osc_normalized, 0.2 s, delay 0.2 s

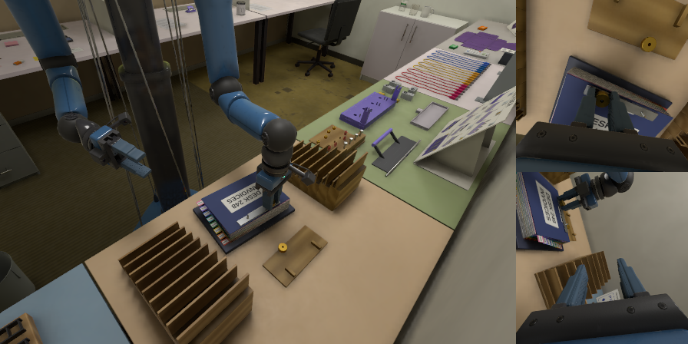R 388 -39 207, 73 67 -10, 15 -2 99, 50. L 486 270 77, 1 0 -100, 55 -84 0, 24. Base. Camera 936 42 656, -68 27 -68, 33 94 5

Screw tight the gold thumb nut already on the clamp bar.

[0.000, 0.000, 0.000, 0.000, 0.000, 0.000, -0.06, 0.002, 0.000, 0.000, 0.000, 0.000, 0.000, 0.17, 0.000, 0.000, 0.000]
